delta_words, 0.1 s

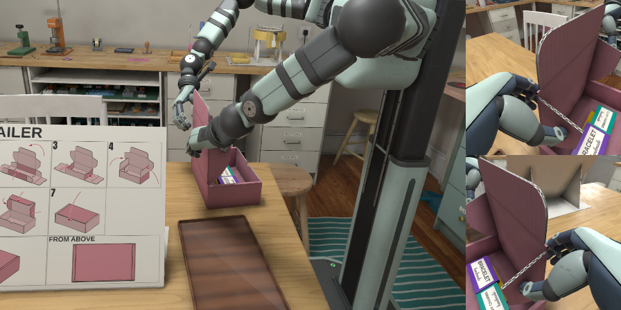R -83 371 1026, 52 72 -45, -71 7 -70, 47, tips 12 9 104, 17 68 105, 3 69 105, -10 69 102. L -30 370 846, 22 72 66, 97 -7 -25, 47, tips 11 -9 104, 17 -69 106, 4 -68 106, -10 -69 102. Base. Camera 1271, 2 41 91, 100 -6 0

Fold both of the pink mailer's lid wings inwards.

R right 1 tipaway 0 close 3t501501500i500497500m500498500r500497500 L right 0 close 3t502499500i500503500m500503500r500503500 B500500500
